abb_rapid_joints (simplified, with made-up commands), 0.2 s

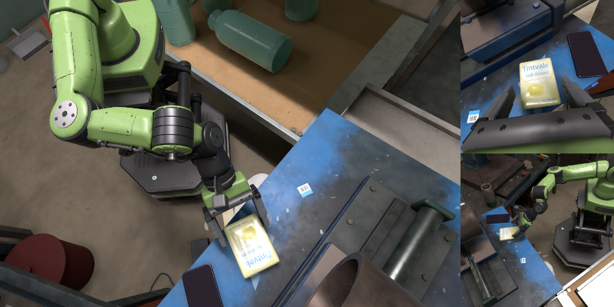R joints 89 101 99 84 69 -51 138, 336 -508 65, 26 -67 -70, -93 -36 0, 94. Torso joints 106. Camera 368 -583 644, -8 41 -91, 99 -6 -11
MoveAbsJ [88.5,101.2,99.2,84.4,68.9,-51.2,138.4], v10, fine, tool0;
g_MoveTo 93.6;
Set_torso [106.3];

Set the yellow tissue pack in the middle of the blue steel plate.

MoveAbsJ [87.3,92.9,96.9,89.2,79.0,-44.3,153.5], v200, fine, tool0;
